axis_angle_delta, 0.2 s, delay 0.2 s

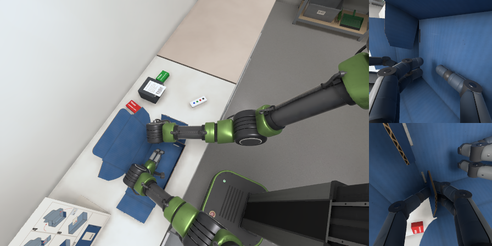R 605 -85 57, 27 10 -96, 14 98 14, 0, tips 0 -6 145, 12 8 148, -12 8 146. L 565 -1 30, 2 -81 -59, 1 59 -81, 23, tips 0 19 144, 12 -21 146, -12 -21 146. Base. Camera 323 132 903, 21 -37 -91, -90 -43 -4

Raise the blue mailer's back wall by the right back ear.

right position: -1.8 -0.1 -1.8; rotation: 0.52 -0.85 -0.03 7.0; gripper: 0.0; thumb: 0.0 2.1 -1.2; index: 0.0 -2.1 -1.1; middle: 0.0 -1.7 -0.8
left position: -0.4 0.1 -1.2; rotation: -0.86 0.50 -0.11 0.9; gripper: 6.0; thumb: 0.0 3.7 0.3; index: 0.0 0.0 0.0; middle: 0.0 0.0 0.0
base: 0.0 0.0 0.0
